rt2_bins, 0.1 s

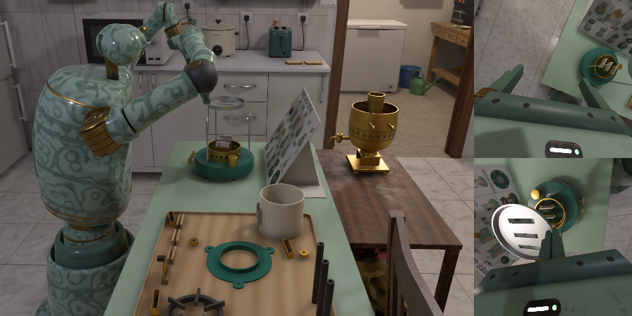R 445 55 270, 22 -6 -97, -95 21 -23, 2. L 415 342 346, 42 0 -91, -1 -100 0, 110. Base. Camera 270 -1410 705, 17 90 -41, 98 -19 1

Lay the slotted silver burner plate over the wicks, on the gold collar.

0 128 129 110 128 128 131 255 128 128 128 128 128 128 0 128 128 128
